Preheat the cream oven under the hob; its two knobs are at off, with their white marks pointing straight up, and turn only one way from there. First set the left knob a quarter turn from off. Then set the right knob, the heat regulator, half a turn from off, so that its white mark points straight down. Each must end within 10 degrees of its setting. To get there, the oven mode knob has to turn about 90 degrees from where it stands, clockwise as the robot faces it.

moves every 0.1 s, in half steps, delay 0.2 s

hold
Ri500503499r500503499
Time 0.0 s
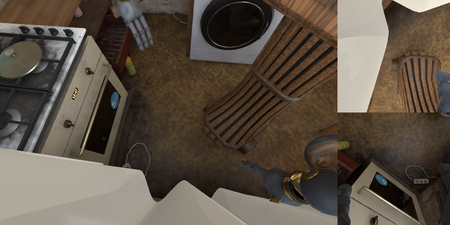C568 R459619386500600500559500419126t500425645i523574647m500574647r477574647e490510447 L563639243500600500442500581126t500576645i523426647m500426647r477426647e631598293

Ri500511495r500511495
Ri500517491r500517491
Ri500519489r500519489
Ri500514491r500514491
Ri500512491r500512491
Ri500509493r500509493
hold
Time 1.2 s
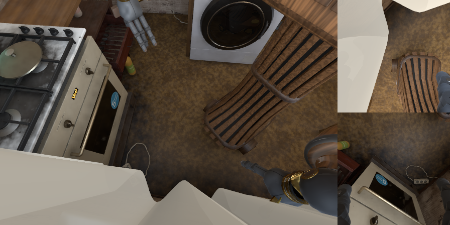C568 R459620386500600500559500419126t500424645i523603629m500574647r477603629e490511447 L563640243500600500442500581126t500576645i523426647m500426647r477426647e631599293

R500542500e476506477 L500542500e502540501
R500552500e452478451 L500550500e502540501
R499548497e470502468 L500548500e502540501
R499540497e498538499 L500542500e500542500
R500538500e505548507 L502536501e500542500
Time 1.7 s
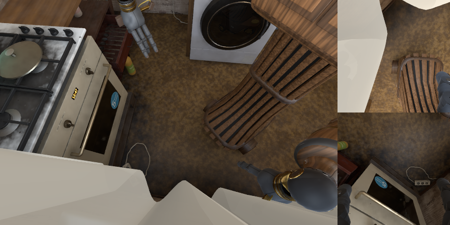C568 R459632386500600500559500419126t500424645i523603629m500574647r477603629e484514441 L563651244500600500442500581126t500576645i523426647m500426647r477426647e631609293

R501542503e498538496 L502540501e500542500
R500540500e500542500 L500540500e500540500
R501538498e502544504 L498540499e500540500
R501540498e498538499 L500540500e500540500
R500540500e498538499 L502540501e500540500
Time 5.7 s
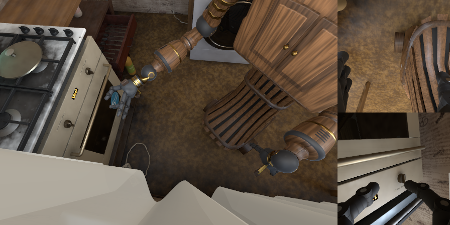C568 R416668330415511448552494415035t500469645i523603629m500522646r477603629e536640403 L599702269520597514442500581126t500576645i523426647m500426647r477426647e655632310

R461480424497548517500t500502501i500501499m500509503r500501499
R453474417501552514500i500503497m500507502r500503497
R451468418503552506500i500503497r500503497
R453466431503546499500
R460470446503536495500i500503497r500503497
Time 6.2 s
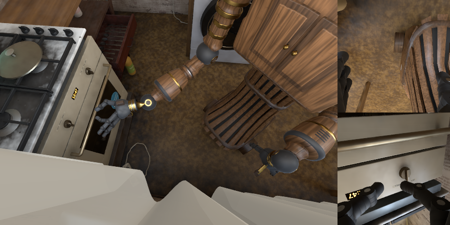C568 R405663312401495487514498401029t500475645i523601631m500521646r477601631e528640363 L599702269520597514442500581126t500576645i523426647m500426647r477426647e655632310

R469476461501526494500
R478480473501518494500
R486488485500510496500
R493494492499506497500
R498498496
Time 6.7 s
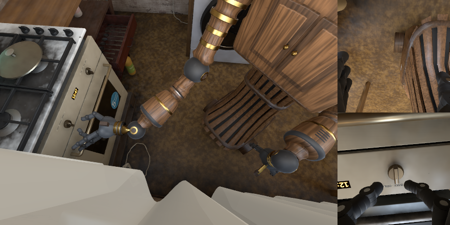C568 R396656300401499514486500401031t500474645i523600631m500524647r477600631e516630344 L599702269520597514442500581126t500576645i523426647m500426647r477426647e655632310

hold
hold
R485500505t500504500i500503498m500495500r500503498
R472500509t500505500
R465498508t500505500m500495500
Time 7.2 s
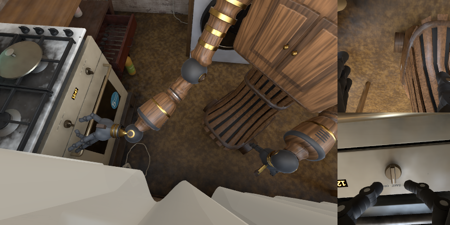C568 R395656300401500516484500401031t500475645i523600631m500524647r477600631e514628343 L599702269520597514442500581126t500576645i523426647m500426647r477426647e655632310

R469500505t500505500m500494500
R476500505t500505500m500495500
R486500504t500505500m500494500
Rt500505500m500494500
R500500500t500505500m500494500
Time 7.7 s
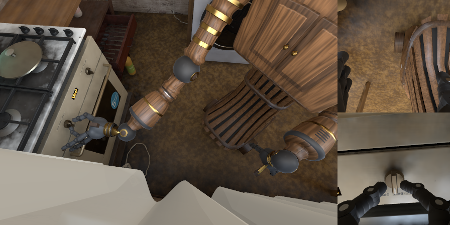C568 R387656301401500516484500401016t500481645i523602629m500516647r477602629e507624342 L599702269520597514442500581126t500576645i523426647m500426647r477426647e655632310

Rt500505500m500497500
Rt500505500m500500499
Rt500505500m500500499
Rt500501500m500497499
R500498500t500508496i500498502m500483493r500497502
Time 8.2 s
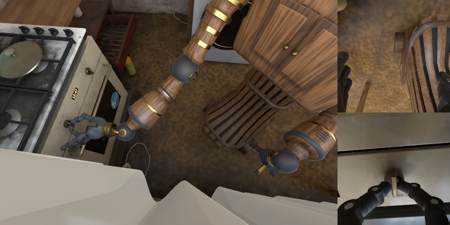C568 R387656301401500516484500401007t500488645i523603629m500513647r477603629e507624342 L599702269520597514442500581126t500576645i523426647m500426647r477426647e655632310

Rt500516491i500494505m500470484r500494505
Rt500523486m500462476r500494505
R500500500497500501500t500522487i500494505m500464477r500494505
R502500501477500503500i500494505r500494505
R502498501455500506500i500494505r500493505
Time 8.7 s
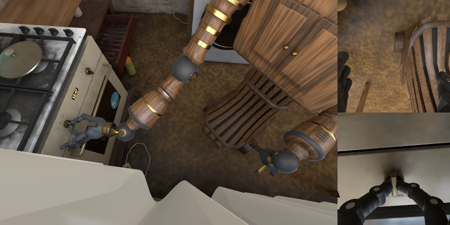C568 R387656301401500516484500401003t500490644i523598633m500510646r477597633e506623342 L599702269520597514442500581126t500576645i523426647m500426647r477426647e655632310

R502500501436500511500i500493505r500493504
R502500501420500514500i500494504r500493504
R502498501414500512500i500497502r500493504
R502498501414502512500i500497502r500493504
R502498501413502514500i500496502r500493504
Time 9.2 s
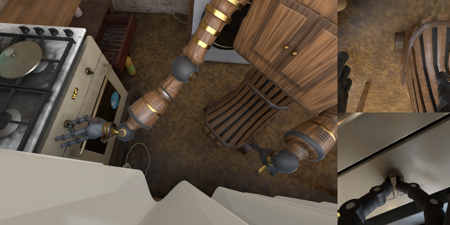C568 R387656301401500515487447416002t500490644i523589640m500510646r477588640e507624343 L599702269520597514442500581126t500576645i523426647m500426647r477426647e655632310

R502498501413500514500i500497502r500493503
R502498501413500514500
R502498501417500514500i500498501
R502498501433502512500i500499500
R502498501451502508500
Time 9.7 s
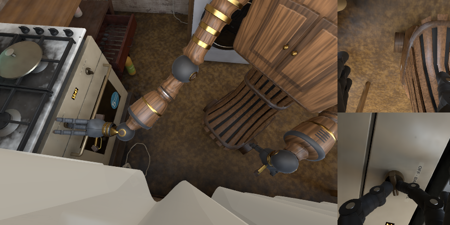C568 R387656301401500515497402482003t500490644i523586642m500510646r477578645e507623342 L599702269520597514442500581126t500576645i523426647m500426647r477426647e655632310

R502498501473500503500i500499501
Ri500496502
Ri500497501m500465478
Ri500500499
Rt500517492i500501499m500472485
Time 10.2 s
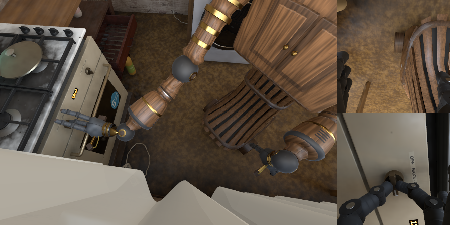C568 R387656301401500515502401513003t500489644i523583644m500510646r477578645e507623342 L599702269520597514442500581126t500576645i523426647m500426647r477426647e655632310

R503498502t500506498i500501500m500490496
Rt500499500m500501500
R504498500t500498500m500502500
R506500501t500497499m500503499
R512500500t500497499m500504499
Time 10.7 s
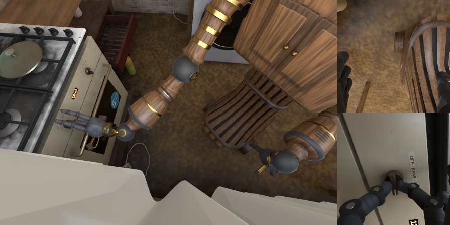C568 R387656301401500516502401513006t500488645i523583643m500511647r477578645e507624342 L599702269520597514442500581126t500576645i523426647m500426647r477426647e655632310

R518498497502500501500t500488500i500509494m500512500r500511494
R522498499512500500500i500515490r500517491
R524498507525500496500i500516489m500508501
R530498524539500493500i500512491m500503500r500515490
R537500545549500492500i500507494r500510492
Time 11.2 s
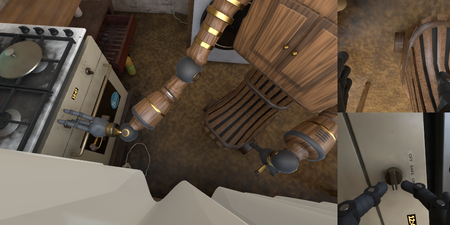C568 R392656301401500516501400506026t500478645i523592637m500522647r477589639e513628344 L599702269520597514442500581126t500576645i523426647m500426647r477426647e655632310

R536500565552500494500
R534498580552500494500
R532498593553500492500i500502499r500502498
R527500604553500492500
R524500609555500493500
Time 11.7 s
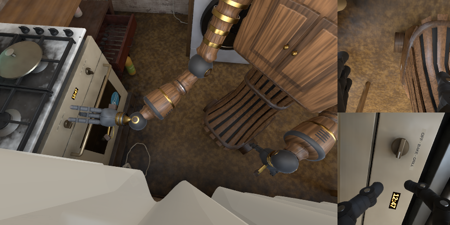C568 R401656317401501516493408461031t500475645i523602630m500524647r477601630e527639361 L599702269520597514442500581126t500576645i523426647m500426647r477426647e655632310

R522498613555500493500
R516498611552500494500i500501499
R510500606552500494500i500502498
R507500595553502492500
R503498583553502492500
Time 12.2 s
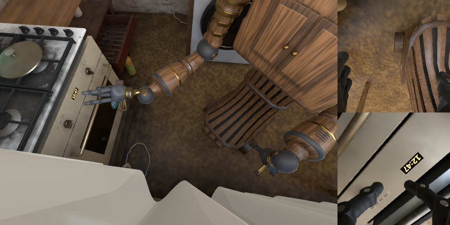C568 R407655348401500515488440421031t500475645i523601631m500524647r477602629e535642390 L599702269520597514442500581126t500576645i523426647m500426647r477426647e655632310

R498498563548502493500
R494500543541502494500
R492500525531500495500
R493500512523500497500
R494500506515500497500
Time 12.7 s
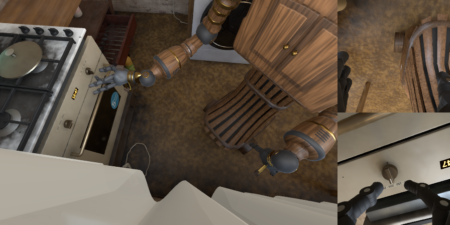C568 R406655366401500516485482403031t500475645i523601631m500524647r477602629e534639404 L599702269520597514442500581126t500576645i523426647m500426647r477426647e655632310

R496498502508500498500
hold
hold
hold
R488500500502502501500t500504500i500502498m500495500
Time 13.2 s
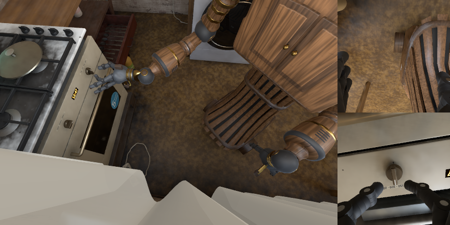C568 R405655367401500515485492401031t500475645i523601631m500524647r477602629e533639405 L599702269520597514442500581126t500576645i523426647m500426647r477426647e655632310

R476502502
R472502504t500504500m500495500
R472500504t500504500m500495500
R480498502t500504500m500495500
R490498501t500504500m500495500
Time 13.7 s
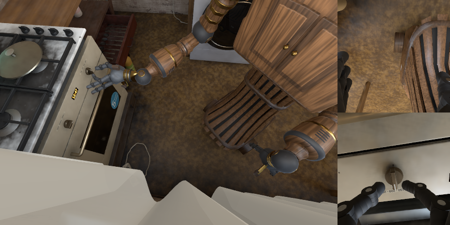C568 R400656367401500516484493402023t500478645i523600631m500519647r477602629e528639403 L599702269520597514442500581126t500576645i523426647m500426647r477426647e655632310

R496498500t500504500m500495500
Rt500504500m500495500
Rt500504500m500495500
Rt500504500m500495500
Rt500504500m500497500
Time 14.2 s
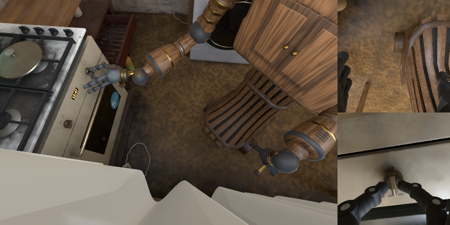C568 R398656368401500516484493402010t500484645i523600631m500512647r477602629e527638403 L599702269520597514442500581126t500576645i523426647m500426647r477426647e655632310

Rt500504500m500500499
Rt500503499i500502498m500492497
R499500502t500511495i500499500m500478489r500497503
Rt500520489i500497503m500466480r500495504
R502500501495500501500t500522488i500494504m500464477r500494505
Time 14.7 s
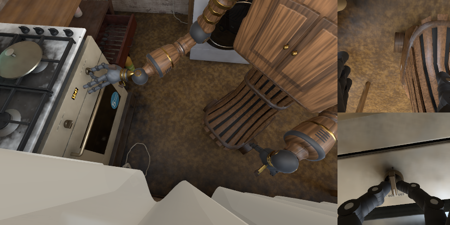C568 R398656368401500516484493402005t500487645i523600632m500510647r477602629e527638403 L599702269520597514442500581126t500576645i523426647m500426647r477426647e655632310

R502500501474500505500t500522488i500494504r500494505
R502500501448500509500i500494504r500494505
R502500501423500513500i500493504r500493505
R502500501408500515500i500493504r500493504
R502500501401500514500i500493504r500493504
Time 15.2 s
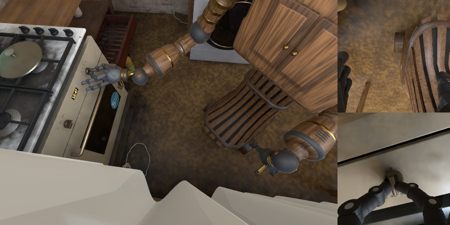C568 R398656368401499516485465407002t500488644i523591638m500509646r477594636e527638403 L599702269520597514442500581126t500576645i523426647m500426647r477426647e655632310

R502500501400500516500i500493504r500493504
R502502501400500516500i500493504r500493504
R502502501400500516500i500494503r500493504
R502502501400500516500r500493503
R500502500400500516500
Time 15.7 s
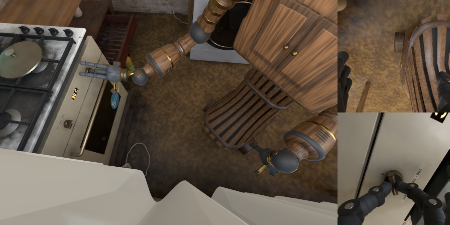C568 R398655368401500516496404474002t500488644i523581644m500509646r477584642e527638403 L599702269520597514442500581126t500576645i523426647m500426647r477426647e655632310

R500502500400500516500
R500502500400500516500
R501500498399500518500
R501500498399500518500
R501500498400500516500
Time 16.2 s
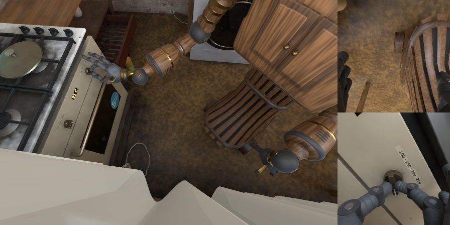C568 R398656368401500516511423563002t500488644i523579645m500509646r477578644e527638403 L599702269520597514442500581126t500576645i523426647m500426647r477426647e655632310

R501500498400500516500
R501500498408500515500
R501500498427500513500
R501500498451500508500
R501500498475500504500
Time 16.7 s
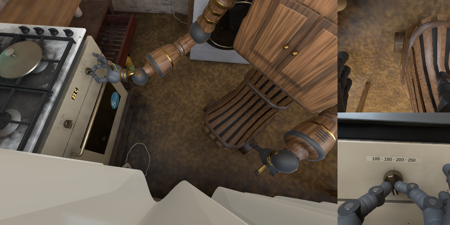C568 R398656368401500517517503599002t500488644i523579645m500509646r477578644e527638402 L599702269520597514442500581126t500576645i523426647m500426647r477426647e655632310

hold
hold
Rt500518491i500499500m500469482
R504500498t500508497m500486494
R505500499t500499500i500501500m500501500
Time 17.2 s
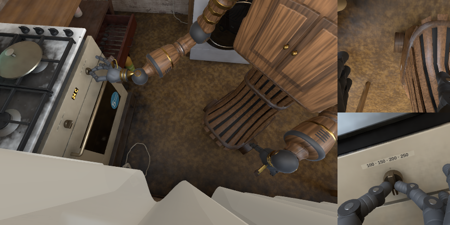C568 R398656368401500517516520597002t500488644i523579645m500509646r477578644e527638402 L599702269520597514442500581126t500576645i523426647m500426647r477426647e655632310

R508500498t500498500i500501500m500501500
R515500497t500497499m500502499
R525498496t500496500m500503499
R546496492t500489501i500510495m500512500r500510495
R570498488t500481501i500514492m500520500r500513493
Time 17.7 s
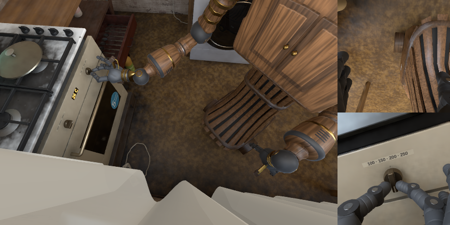C568 R401656367401500517516520597007t500486644i523579645m500511646r477578644e530639403 L599702269520597514442500581126t500576645i523426647m500426647r477426647e655632310

R588500484t500481501i500517489m500520500r500518490
R594500486i500514490r500513492
R580498489t500492500i500511492m500508500r500510493
R559498490r500507494
R531500495i500503497
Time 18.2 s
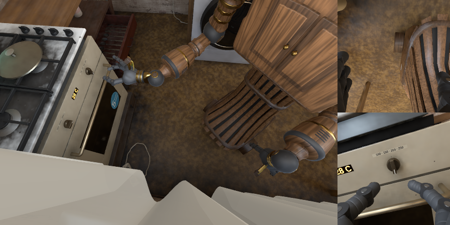C568 R422656364401500517516520597047t500467645i523597634m500532646r477596635e549641405 L599702269520597514442500581126t500576645i523426647m500426647r477426647e655632310

Ri500501499
Rt500499500i500502498
Ri500504496r500501499
Ri500504497
hold
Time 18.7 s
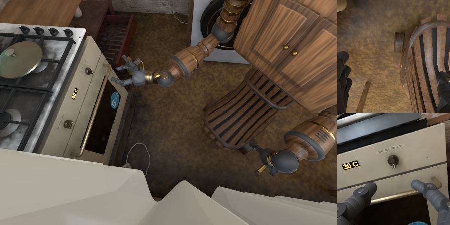C568 R428656363401500517516520597052t500465645i523600632m500534646r477602630e553641404 L599702269520597514442500581126t500576645i523426647m500426647r477426647e655632310

hold
Ri500501499
hold
hold
hold
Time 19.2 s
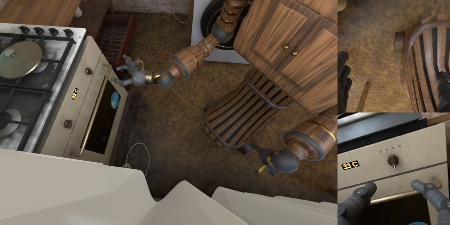C568 R428656363401500517516520597052t500464645i523603629m500534646r477602629e553641404 L599702269520597514442500581126t500576645i523426647m500426647r477426647e655632310

hold
hold
hold
hold
hold
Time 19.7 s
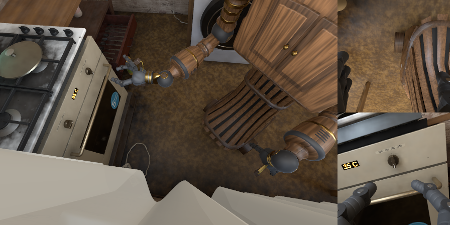C568 R428656363401500517516520597052t500464645i523603629m500534646r477602629e553641404 L599702269520597514442500581126t500576645i523426647m500426647r477426647e655632310

hold
hold
hold
hold
hold
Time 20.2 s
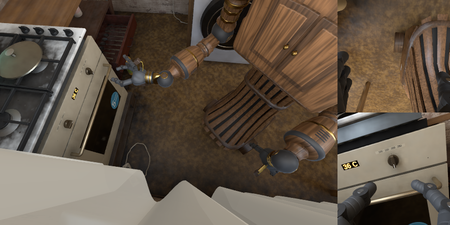C568 R428656363401500517516520597052t500464645i523603629m500534646r477602629e553641404 L599702269520597514442500581126t500576645i523426647m500426647r477426647e655632310

done
